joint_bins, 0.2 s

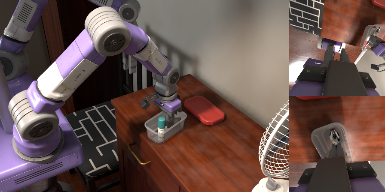R joints -3 35 -9 108 -24 33 9, 476 -202 44, 11 3 -99, 12 -99 -2, 5. L joints -29 32 -1 95 -17 66 43, 426 -1 191, -5 -1 -100, 10 -100 1, 27. Torso joints 225. Camera -50 -945 801, 41 71 -57, 87 -50 -1

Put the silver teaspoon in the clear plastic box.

128 131 127 128 127 125 129 0 128 128 128 128 128 128 128 72 128
